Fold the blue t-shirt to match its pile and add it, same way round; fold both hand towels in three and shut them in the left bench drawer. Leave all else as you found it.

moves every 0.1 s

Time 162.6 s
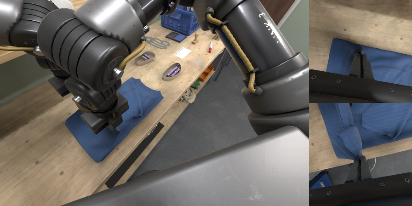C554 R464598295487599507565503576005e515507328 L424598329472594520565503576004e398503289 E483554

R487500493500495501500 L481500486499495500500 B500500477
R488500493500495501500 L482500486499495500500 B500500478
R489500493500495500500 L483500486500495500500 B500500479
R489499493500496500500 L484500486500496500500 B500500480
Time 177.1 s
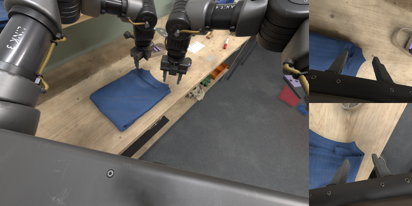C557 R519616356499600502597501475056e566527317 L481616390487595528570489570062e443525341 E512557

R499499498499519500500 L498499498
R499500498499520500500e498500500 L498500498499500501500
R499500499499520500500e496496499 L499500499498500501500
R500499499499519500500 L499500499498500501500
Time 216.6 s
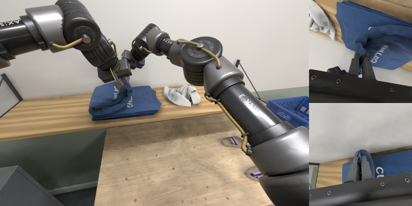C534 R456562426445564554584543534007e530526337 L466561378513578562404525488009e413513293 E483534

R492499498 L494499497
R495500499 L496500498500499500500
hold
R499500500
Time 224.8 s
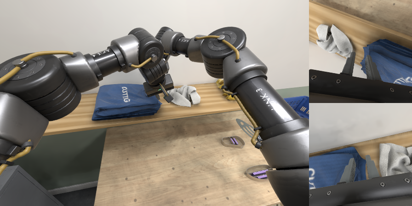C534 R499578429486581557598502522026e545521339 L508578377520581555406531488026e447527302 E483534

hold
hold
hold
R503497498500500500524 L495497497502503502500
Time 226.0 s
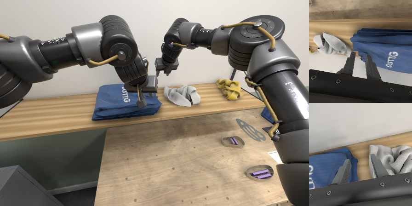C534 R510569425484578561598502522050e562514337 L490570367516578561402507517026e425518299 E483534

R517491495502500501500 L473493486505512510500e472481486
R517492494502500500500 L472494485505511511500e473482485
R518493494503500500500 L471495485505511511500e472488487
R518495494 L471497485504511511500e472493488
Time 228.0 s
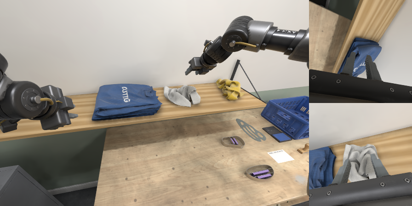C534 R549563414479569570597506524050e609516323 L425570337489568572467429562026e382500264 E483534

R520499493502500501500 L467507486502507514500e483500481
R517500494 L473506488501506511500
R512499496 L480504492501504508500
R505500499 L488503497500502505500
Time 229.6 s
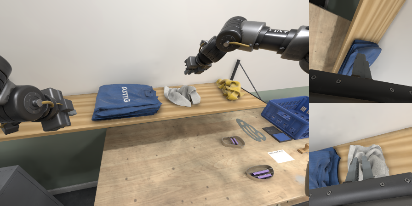C534 R541564416475569568596510525010e603515326 L427572340490569572461431561000e384500266 E483534

R469502507498499501500 L532499518499492485500e519500517
R468502507498499501500 L533500519499493485500e520501517
R468504506498499501500 L533499519499493486500
R468504506498499502500 L534499520499493486500
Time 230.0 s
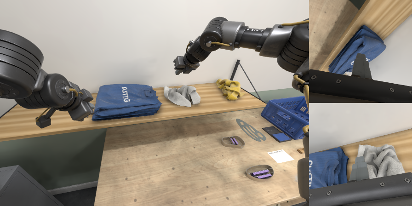C534 R528565419474571565596512526000e591514331 L440572348497571570441442556000e392501274 E483534

R469504505 L534500521499492486500
R469504505498499501500 L535500522499492486500
R469505504498499501500 L536501522498491486500
R469506504498499502500 L536503522496491487500e529507519
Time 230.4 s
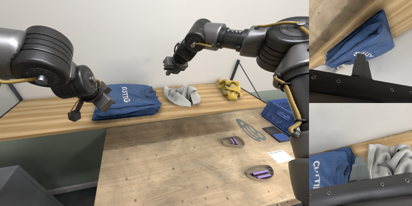C534 R515567421471572563595514527000e580515335 L455572357502573568424457549000e401504283 E483534

R469508503497499502500 L537504523495490487500e533508519
R470510503497499502500 L538506524495490488500e534511520
R471512503497499501500 L538507524495490488500e535514520
R470513503497499501500 L538508525495490488500e537516519
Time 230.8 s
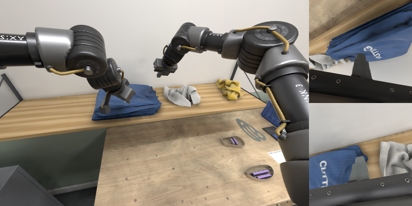C534 R502571423469574559594518527000e568517338 L470574367506577563412475539000e416508291 E483534

R470515502497499501500 L539510526495490488500e539518518
R469515501498499502500 L540511527496490489500
R471516500498499502500 L539510526496491489500
R477513500498499501500 L533509521496492491500
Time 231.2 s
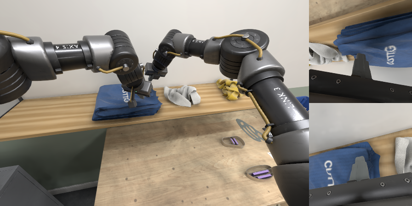C534 R489578423466576556594521528000e557522341 L487579379511580559404493527000e433517298 E483534

R484510500 L524507516497494493500
R491508500499500500500 L513506510
R497508500 L503506505
R499510502 L500508503
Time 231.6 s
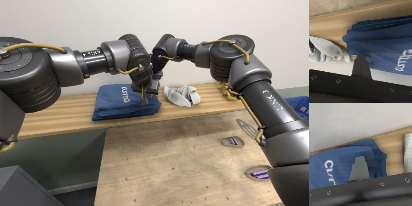C534 R485582423466577554594522528000e552525341 L493582384513581557402500522000e441522301 E483534

R500514503 L499512503
R501516503 L501514504
R503516503 L501515503
R503515501 L502515502
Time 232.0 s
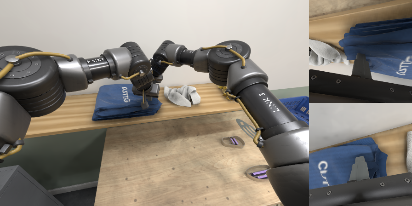C534 R485588425466577554594522528000e553529342 L493587385512581557402499522000e442525302 E483534

R502514500 L502515500
R500510499 L501511500
R501507500 L501508499e501502500
R501504501 L501505498
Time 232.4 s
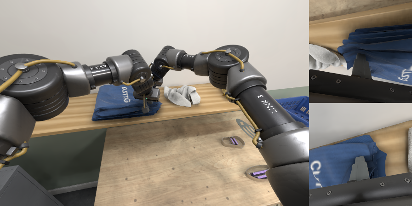C534 R486592425466577554593522528000e554531344 L494592386513581557402500522000e442528303 E483534

R502503503 L502503498
R503503506500500500500 L503503497
R503503508 L505503496
R503503509 L506503495
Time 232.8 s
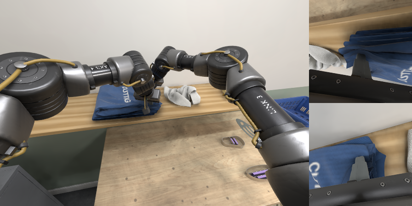C534 R487592427466577554593522528000e553532344 L495592385512581558402499522000e442528303 E483534

R504503509 L506503495
R503503508 L505503496
R503502507 L505502497
R502499505 L504499497
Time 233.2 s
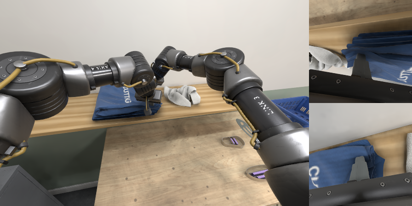C534 R487592429465577554593522528000e552533344 L496592383512581558402499522000e442527303 E483534

R503494503 L504495497
R503487501 L503489496
R502480499 L502483495
R502478496 L502479493
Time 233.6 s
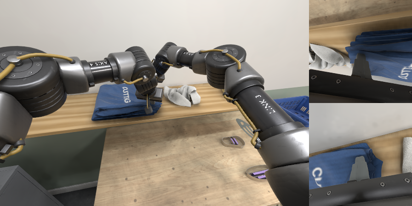C534 R488588429466577554593522528000e551530343 L497588381513581557402499522000e442524301 E483534

R502478493 L501479492
R502479491 L500480493
R502481490 L500481494
R502485491 L500484495
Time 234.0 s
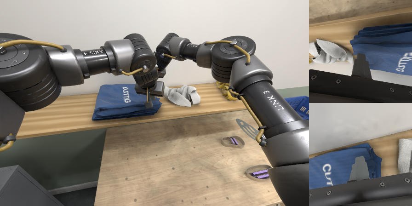C534 R489579426466577554593522528000e554525342 L498580378513581557402500522000e442520300 E483534

R503490493e507488496 L501488496
R502494496 L501494498
hold
hold
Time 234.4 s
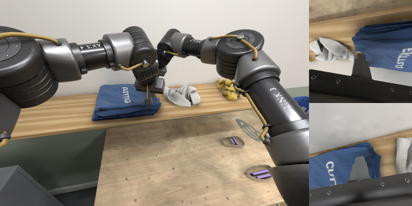C534 R490577424466577554593522528000e556522341 L498577377513581557402499522000e442518299 E483534

hold
hold
hold
R499500500 L500500500
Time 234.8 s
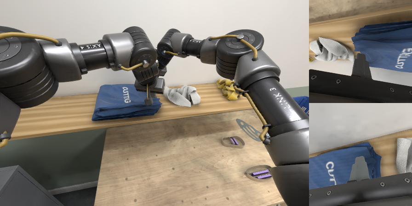C534 R490577424466577554593522528000e556522340 L498577377513581557402500522000e442518299 E483534

hold
hold
hold
R505498499500500500540 L496499498501503502540
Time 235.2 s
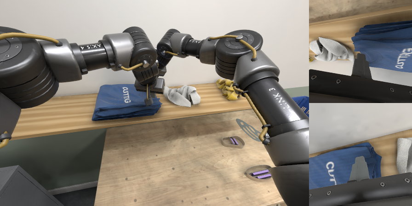C534 R490577424466577554593522528000e555522340 L498577377513581557403499522000e442518299 E483534

R512496497501499500540 L492497496502506505540e491492496
R519493495501498499540 L487495494503509508540e488488494
R523491493501498499540 L485494492503512510540
R525490493502498499530 L483494492504513511540
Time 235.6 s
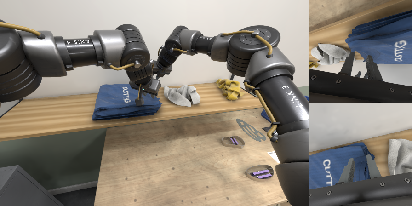C534 R498573423465576555593520531038e563519340 L492575375511580559408486536037e437514297 E483534

R524491493502498499500 L483494492504514512500
R523493494501497498500 L484494494503514512500
R523492494501497498500 L484495495503513511500
R523493493501498498500 L484495495504513511500
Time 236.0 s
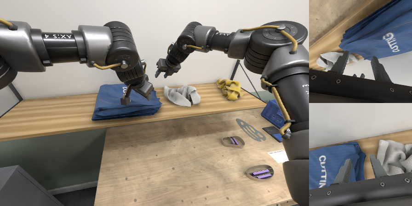C534 R508570420465576555592517534046e574517337 L486573372510579561420470552056e431509294 E483534

R521493493501498499500 L485495496504514512500
R521494493501498499500 L486495496504514512500
R520494492502498499500 L488496496503513512500
R520495492502498498500 L489495497503513511500e492489492
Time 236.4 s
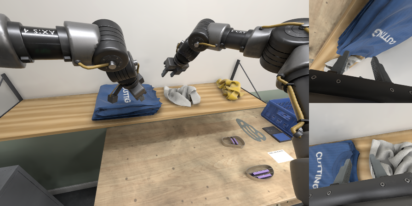C534 R516568417465575556592515537046e584515335 L480571371508577563438454564056e426506292 E483534

R519496492501497498500 L490496498504514511500
R518497492501497499500 L491496498504514512500
R516498492501498499500 L491497498504513512500
R515499492501498499500 L493497499503513512500
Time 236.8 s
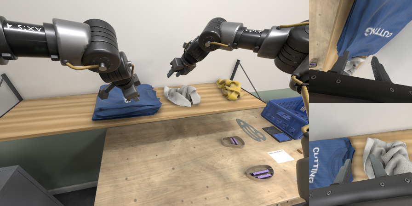C534 R524567414464574556590512541046e592515332 L476570370508575566461442571056e423502289 E483534

R515499491501498499500 L495498500503514512500
R514500491502498499500 L496498500502513512500
R515500491502498499500 L496498500502513513500
R514500490501498499500e515498491 L496498501502513513500
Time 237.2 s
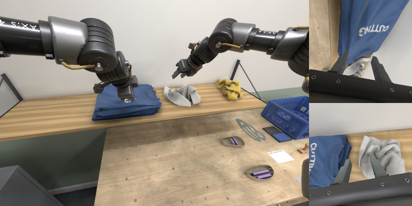C534 R530567410464573557589510544046e600516329 L475569370508574566487435575056e423500287 E483534

R514500490501498499500 L496498503502513513500
R513501491501499499500 L495498503502513513500e505493496
R513501491501499499500 L495499504502512513500
R513501491502498498500 L496499505502512512500
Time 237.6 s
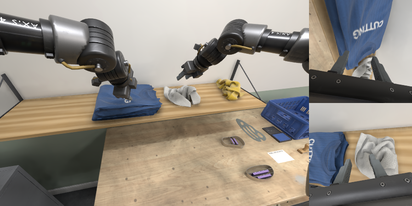C534 R536567407464573558589508546046e606516325 L473568372506574567513433573056e425498286 E483534

R513502490 L496498506502513513500
R512502490501498499500 L495497507502513513500
R511502490501498499500 L495498507502512513500
R511503490501498499500 L496499508502513513500
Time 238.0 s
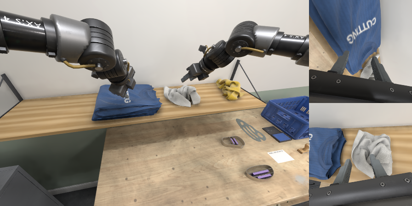C534 R541568403463572558587505549046e612518322 L471568375504573568539436566056e426497285 E483534

R511504489501498499500 L496499508502513513500
R510504489502498499500 L496499509502513513500
R510504490 L496499509502513512500
R509504490501498499500 L496499510502513513500
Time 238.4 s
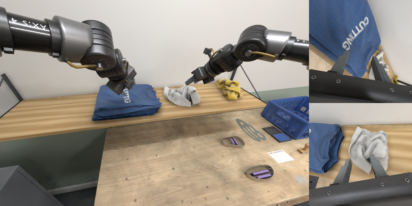C534 R545570398463571559586503550046e618520318 L469567379504572569562444555056e428497286 E483534

R508505489501498499500 L496499511502512513500e509499499
R507506489502498499500 L496499511502512513500
R507506489 L497498511502512512500
R506505491501499499500 L498499509502510510500e499505504
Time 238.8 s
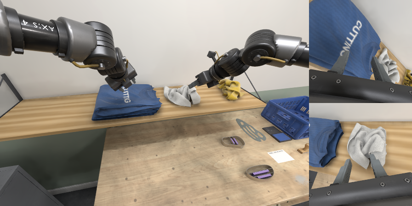C534 R548572394462571560585501553046e623523315 L468567384503571570580456541056e431497286 E483534

R503504493 L498500507501508507500e496507505
R501502496500499499500 L498500504501504504500e497504503
L498500502
hold
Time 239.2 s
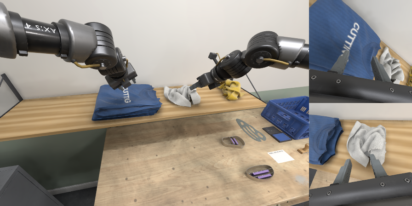C534 R549573393462571560584500554046e625524314 L468567385503571571584460537056e431499287 E483534

hold
hold
hold
R498500500
